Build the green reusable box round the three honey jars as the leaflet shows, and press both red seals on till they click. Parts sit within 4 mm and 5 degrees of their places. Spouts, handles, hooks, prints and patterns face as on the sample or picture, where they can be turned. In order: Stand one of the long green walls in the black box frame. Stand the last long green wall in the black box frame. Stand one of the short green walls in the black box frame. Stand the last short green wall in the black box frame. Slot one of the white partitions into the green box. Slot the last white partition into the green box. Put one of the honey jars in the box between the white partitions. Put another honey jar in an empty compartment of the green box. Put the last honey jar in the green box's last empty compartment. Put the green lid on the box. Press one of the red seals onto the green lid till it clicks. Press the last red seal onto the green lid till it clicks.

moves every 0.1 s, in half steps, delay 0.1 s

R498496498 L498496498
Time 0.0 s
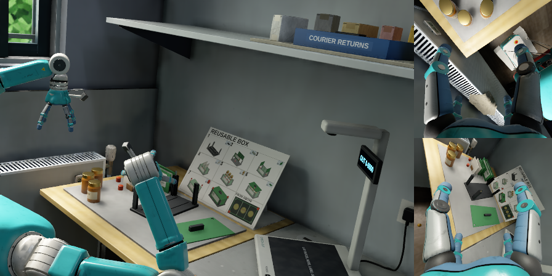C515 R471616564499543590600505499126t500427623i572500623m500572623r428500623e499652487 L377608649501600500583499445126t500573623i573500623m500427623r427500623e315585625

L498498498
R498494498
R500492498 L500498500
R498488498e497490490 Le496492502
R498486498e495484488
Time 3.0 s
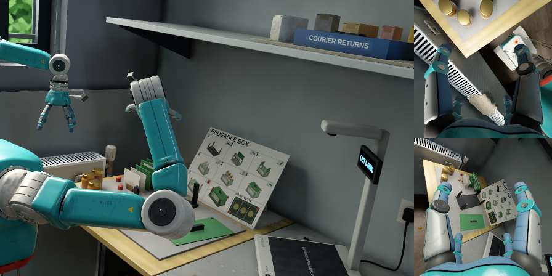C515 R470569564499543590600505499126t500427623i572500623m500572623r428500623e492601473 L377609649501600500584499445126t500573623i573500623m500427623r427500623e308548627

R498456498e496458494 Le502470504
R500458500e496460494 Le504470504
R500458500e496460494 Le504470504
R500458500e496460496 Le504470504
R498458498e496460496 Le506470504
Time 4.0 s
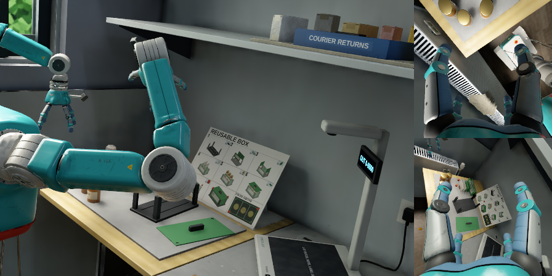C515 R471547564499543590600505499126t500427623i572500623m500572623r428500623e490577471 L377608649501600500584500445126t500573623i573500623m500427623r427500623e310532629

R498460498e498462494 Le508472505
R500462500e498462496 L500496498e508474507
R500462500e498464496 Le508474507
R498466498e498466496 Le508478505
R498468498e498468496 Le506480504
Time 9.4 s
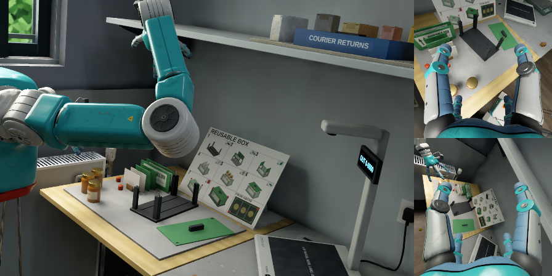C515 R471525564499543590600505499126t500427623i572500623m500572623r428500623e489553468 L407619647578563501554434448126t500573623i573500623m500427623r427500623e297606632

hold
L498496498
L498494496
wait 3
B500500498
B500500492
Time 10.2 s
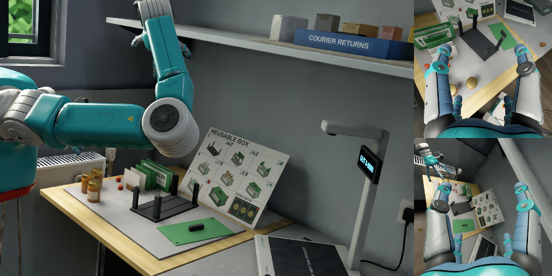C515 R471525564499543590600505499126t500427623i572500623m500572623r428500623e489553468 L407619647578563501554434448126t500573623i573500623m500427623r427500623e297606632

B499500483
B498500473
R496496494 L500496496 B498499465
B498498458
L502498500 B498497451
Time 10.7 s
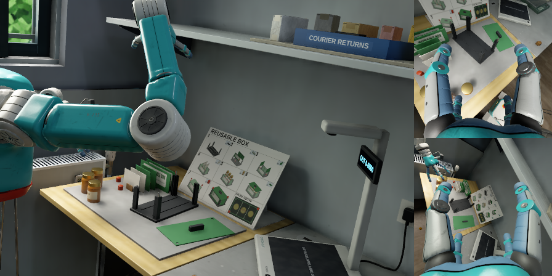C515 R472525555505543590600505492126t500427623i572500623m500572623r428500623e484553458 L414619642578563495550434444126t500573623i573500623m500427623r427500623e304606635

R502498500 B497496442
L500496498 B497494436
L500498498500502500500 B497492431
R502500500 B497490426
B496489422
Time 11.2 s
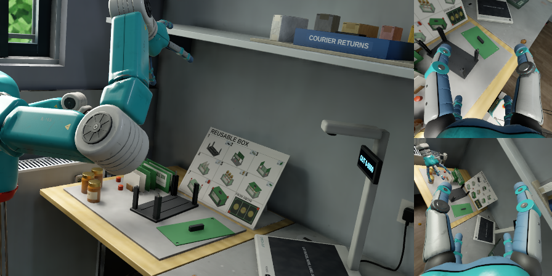C515 R474525529524543587596505471126t500427623i572500623m500572623r428500623e465553432 L436619627575563479537434435126t500573623i573500623m500427623r427500623e327606643

R498498498 B496486419
B496484416
L502498498 B496482414
B497480412
B498477410
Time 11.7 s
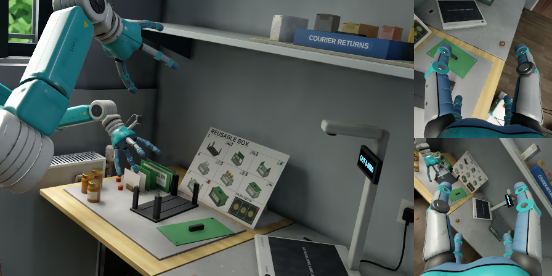C515 R469525495547543577584505446126t500427623i572500623m500572623r428500623e433553404 L460619599566563459517434427126t500573623i573500623m500427623r427500623e359606645

B500475413
B501473419
B501471428
B501469440
B501467443
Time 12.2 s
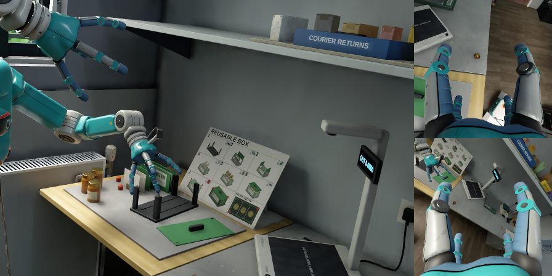C515 R453525461568543559563505423126t500427623i572500623m500572623r428500623e392553385 L476619563550563441494434425126t500573623i573500623m500427623r427500623e395606637

B500465448
L500498500 B500463458
B500462461
B500460468
R502498498 B500459481
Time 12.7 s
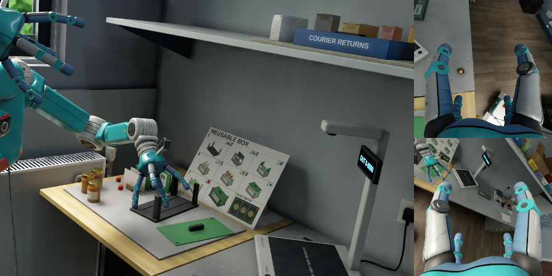C515 R439525443579543544547505412126t500427623i572500623m500572623r428500623e364553381 L482619538537563432480434428126t500573623i573500623m500427623r427500623e416606627

R502498502 B500458486
L496494502 B501458492
L496496502 B505457500
R500498500 B515456505
L502500500500498500500 B528457516
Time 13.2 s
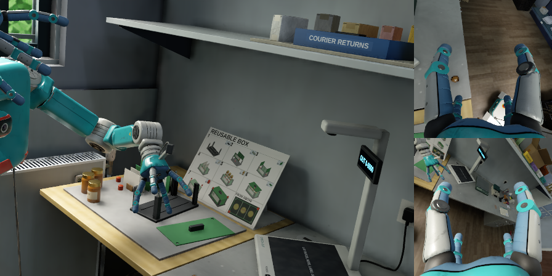C515 R435525437581543539541505409126t500427623i572500623m500572623r428500623e356553380 L484618530533563429475434429126t500573623i573500623m500427623r427500623e425606623

B539458520
R510500501 B548459521
B555460522
B559461522
B563462523
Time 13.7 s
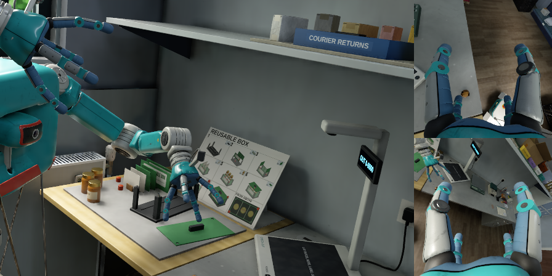C515 R458525432582543538540505408126t500427623i572500623m500572623r428500623e377553376 L507619524533563429475434429126t500573623i573500623m500427623r427500623e448606618

B564463523
B560464523
L496496502 B555465523
B548466523
R496496502 B539466523
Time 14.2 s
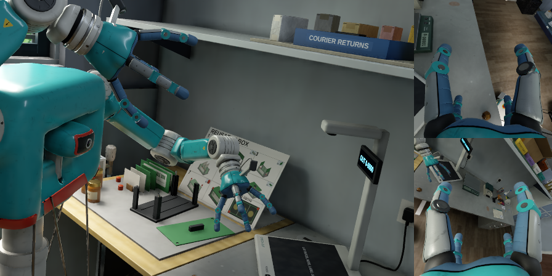C515 R490525426582543538540505408126t500427623i572500623m500572623r428500623e409553371 L540619519532563429474434429126t500573623i573500623m500427623r427500623e481606613

B528467523
B515467524
hold
hold
hold
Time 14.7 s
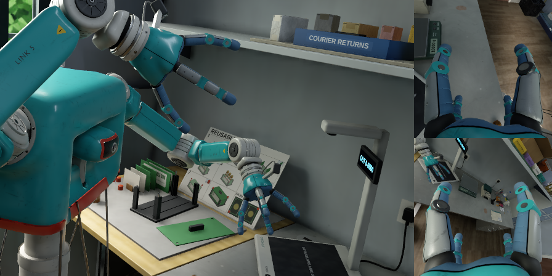C515 R505525427581543541543505410126t500427623i572500623m500572623r428500623e426553369 L551619521535563430477434429126t500573623i573500623m500427623r427500623e490606613

hold
R496498498
L498496500
hold
hold
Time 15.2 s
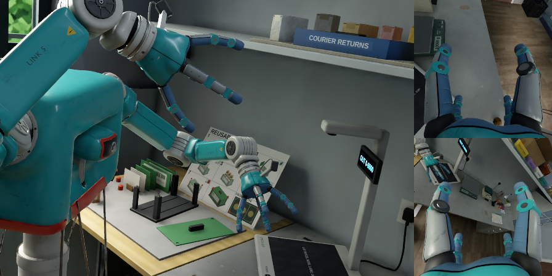C515 R506525428580543541544505410126t500427623i572500623m500572623r428500623e428553369 L551619522535563431478434428126t500573623i573500623m500427623r427500623e489606614

hold
hold
L480486529502494506500t500492500i491500500m500509500r509500500 B500500500
L460474557503490514500t500488500i488500500m500512500r512500500
L447466576503488518500t500489500i489500500m500511500r511500500
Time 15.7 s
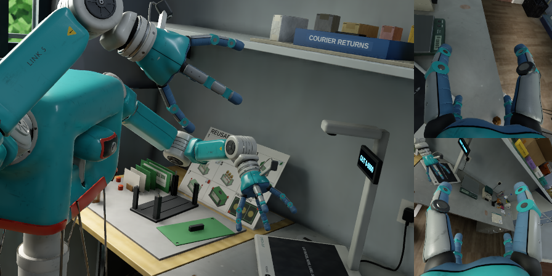C515 R506525428580543542544505410126t500427623i572500623m500572623r428500623e428553369 L550618525536564432480434428126t500571623i571500623m500429623r429500623e488606615

L440462586503484520500t500491499i490500499m500510499r510500499
R494496500 L440466586502484522500t500494500i489500500m500511500r511500500
L444470588504484522500t500495500i489500500m500511500r511500500
L443476592505482520500t500495500i488500500m500512500r512500500
L443478594505482520500t500494500i488500500m500512500r512500500
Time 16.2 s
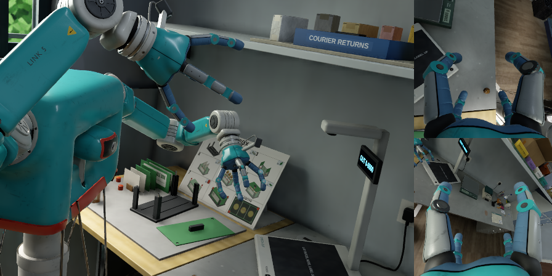C515 R506525428580543542544505410126t500427623i572500623m500572623r428500623e428553369 L535609548532572438503434425096t500556623i553500623m500447623r447500623e478599634

L443482596505482520500t500492500i488500500m500512500r512500500e438468562
L445484596505482520500t500491500i488500500m500512500r512500500
L447488597507480521500t500491500i488500500m500512500r512500500
L449492599507480521500t500492500i488500500m500512500r512500500
R500498500 L449498599505480518500t500488500i488500500m500512500r512500500
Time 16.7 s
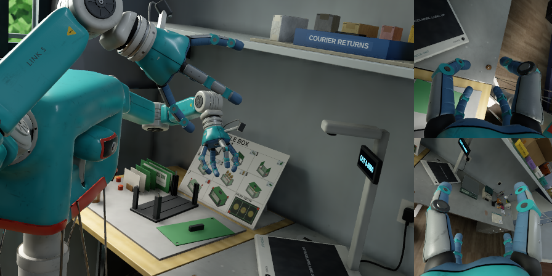C515 R506525428580543542544505410126t500427623i572500623m500572623r428500623e428553369 L520606575528581447529441425067t500545623i536500623m500464623r464500623e460590652

L451502601507480519500t500488500i487500500m500513500r513500500e411476534
L453504599507480519500t500488500i489500500m500511500r511500500
L455506601507478519500t500487500i494500500m500506500r506500500
L457510601507478517500t500488500i496500500m500504500r504500500
L457514599507480517500t500496498i492500497m500508497r508500497
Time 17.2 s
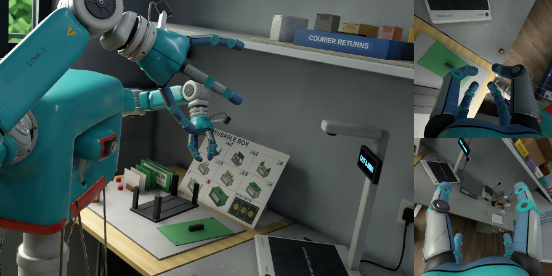C515 R506525428580543542544505410126t500427623i572500623m500572623r428500623e428553369 L507607603522587457553452430035t500528623i520500624m500480624r480500624e436583661

L459516601507478517500t500488494i479500489m500521489r521500489
L461520602509478515500t500497499i496500498m500504498r504500498
L461522600509478515500t500489496i489500494m500511494r511500494
L463524600509478515500t500486494i485500490m500515490r515500490
L465528600509478513500t500504502i507500503m500493503r493500503
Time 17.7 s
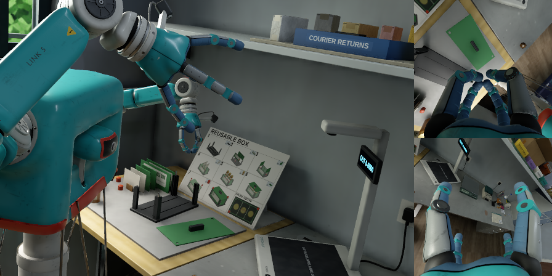C515 R506525428580543541544505410126t500427623i572500623m500572623r428500623e428553369 L496612631517593467573465441011t500516620i509500619m500491619r491500619e419584661

L465530600509478513500t500508505i512500506m500489505r488500506
L465532600509478513500t500508505
L465534600509478513500
L467536598509478511500
L469536596509478509500
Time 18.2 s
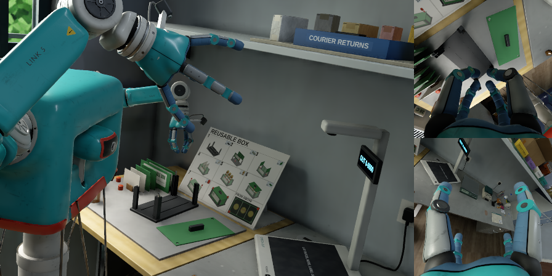C515 R506525428580543541544505410126t500427623i572500623m500572623r428500623e428553369 L486621659512597477587479456022t500518623i517500623m500483623r483500623e410584660

L469540596509480509500i501500500r499500500
L471542596509480509500
L471542596509478509500
L471542594509478509500
L471544594510478507500e522508502
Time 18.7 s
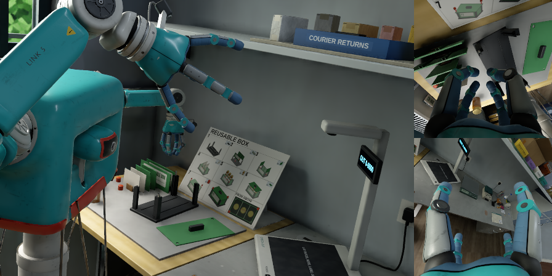C515 R506525428580543541544505410126t500427623i572500623m500572623r428500623e428553369 L477633686507599487596490473023t500518623i518500623m500482623r482500623e409583660

L471546594512478507500e530512502
L470548592512480507500
L470544588510480507500
L473536572508482505500
L480526553508488503500
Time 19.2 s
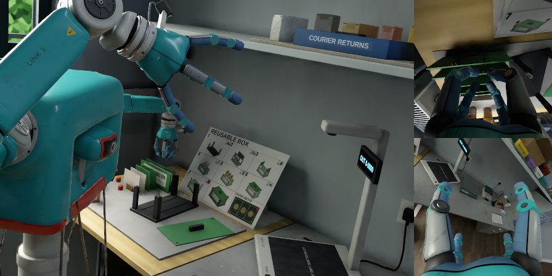C515 R506525428580543541544505410126t500427623i572500623m500572623r428500623e428553369 L469647711501600496600498492023t500518623i518500623m500482623r482500623e419585661

L488512527506494502500
L495502510
hold
hold
hold
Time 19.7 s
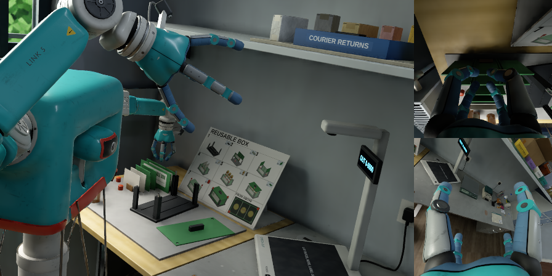C515 R506525428580543541544505410126t500427623i572500623m500572623r428500623e428553369 L466651719500600500600500498023t500518623i518500623m500482623r482500623e424585661

hold
hold
hold
hold
hold
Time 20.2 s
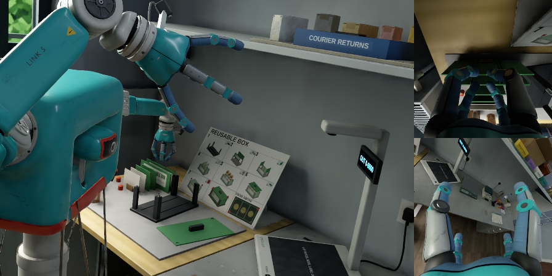C515 R506525428580543541544505410126t500427623i572500623m500572623r428500623e428553369 L466651719500600500600500498023t500518623i518500623m500482623r482500623e424585661

L499510486
L498520476500498498500
L499526482
L500526494
L500526498
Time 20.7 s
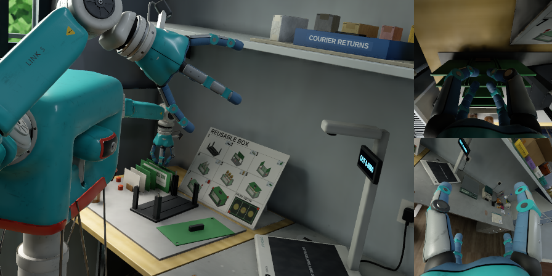C515 R506525428580543541544505410126t500427623i572500623m500572623r428500623e428553369 L466655715500600500600500499023t500518623i518500623m500482623r482500623e421587660

L500522500t500495500i496500500m500503500r504500500
L500514500i495500500m500504500r505500500
L500506500t500494500i495500500m500504500r505500500
Lt500494500i495500500m500505500r505500500
L498500500t500494500i495500500m500505500r505500500
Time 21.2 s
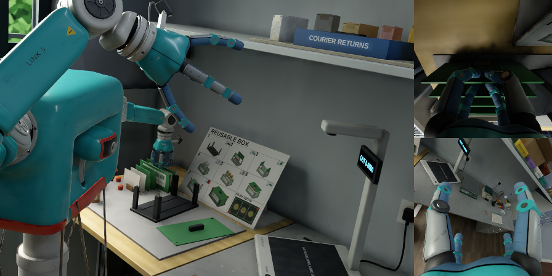C515 R506525428580543541544505410126t500427623i572500623m500572623r428500623e428553369 L466660715500600500600500499014t500513623i514500623m500486623r486500623e423590659

Lt500494500i495500500m500505500r505500500
Lt500499500i494500500m500505500r502500500
Lt500500499i494500499m500500499r500500499
Lt500491496i491500495m500510495r511500495
Lt500478486i474500480m500527481r529500480
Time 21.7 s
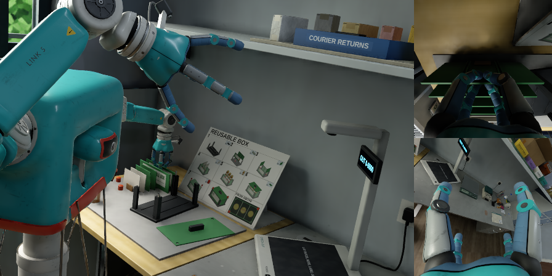C515 R506525428580543541544505410126t500427623i572500623m500572623r428500623e428553369 L466660715500600500600500499008t500510624i509500624m500489624r488500624e423590659

L500498500t500469476i463500463m500538464r540500463
L500480500t500468471i461500457m500540458r541500457
L500448500r540500457e486484505
L502422500500500500500
R498498500 L500412500t500470472
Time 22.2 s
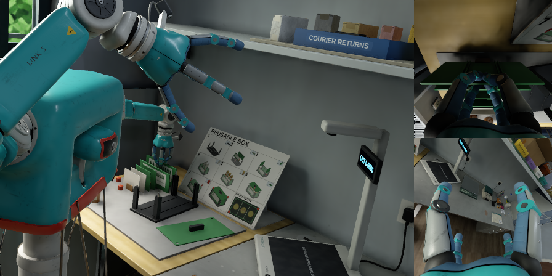C515 R506525428580543541544505410126t500427623i572500623m500572623r428500623e428553369 L466653715500600500600500499001t500506623i507500623m500491622r491500623e421588660

L500410500
L500410498
L505418480500486500500
L515436451500466500500
L523458427500448498500e464504494
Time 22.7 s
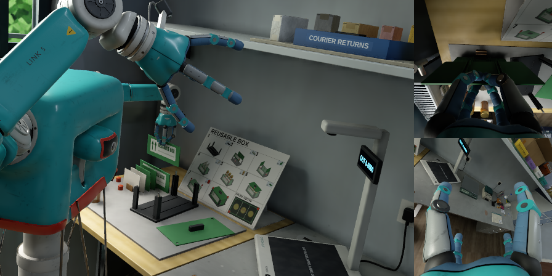C515 R506525428580543541544505410126t500427623i572500623m500572623r428500623e428553369 L467631712500600500600500507001t500506623i507500623m500491622r491500623e415577662

L528480412500436498500e469522490
L531494404500430498500
L533498402500428498500
L533498404500428496500
L533498404500428496500e498506498
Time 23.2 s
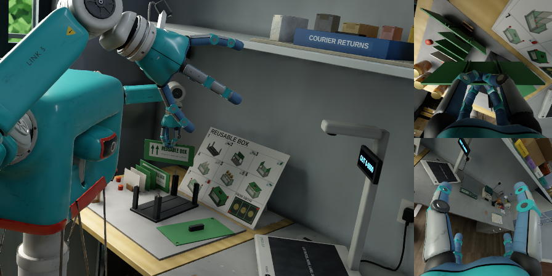C515 R506525428580543541544505410126t500427623i572500623m500572623r428500623e428553369 L476627687502600501578498563001t500506623i507500623m500491622r491500623e408581660

L533498402500428496500e508496503
L533498402500428498500e516504503
L533498402498428496500e524494506
L533500404498428496500e528490508
L530500414500434496500e538504505
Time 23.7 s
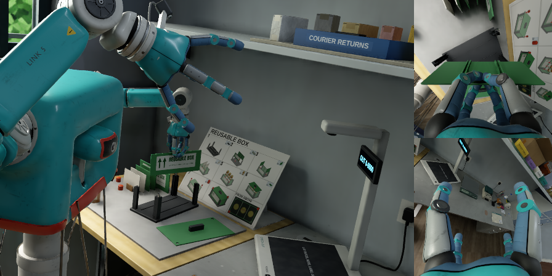C515 R506525428580543541544505410126t500427623i572500623m500572623r428500623e428553369 L485627660503600503521496598001t500506623i507500623m500491622r491500623e411582660

L523502431500448496500e532510502
L515502453498464498500e526510500
L508500476498480500500
L503498492
hold
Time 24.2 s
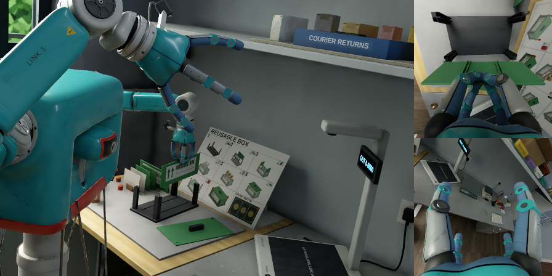C515 R506525428580543541544505410126t500427623i572500623m500572623r428500623e428553369 L490628646503600504486497599001t500506623i507500623m500491622r491500623e418583661

hold
Lt500470474i462500457
hold
hold
L500510500494500496500
